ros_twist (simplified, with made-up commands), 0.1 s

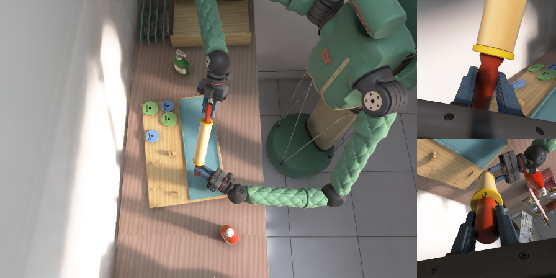R 736 26 424, 41 47 -78, -65 75 12, 27. L 853 166 199, 57 -80 20, -56 -56 -61, 27. Base. Camera 875 544 1607, -8 -33 -94, -93 37 -5

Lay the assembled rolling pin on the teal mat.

right_twist: {linear: {x: 0.000, y: 0.000, z: 0.000}, angular: {x: 0.80, y: 0.90, z: -1.54}}
right_gripper: {position: 0.019}
left_twist: {linear: {x: 0.000, y: 0.000, z: 0.000}, angular: {x: 0.00, y: 0.00, z: 0.00}}
left_gripper: {position: 0.000}
cmd_vel: {linear: {x: 0.000, y: 0.000}, angular: {z: 0.00}}
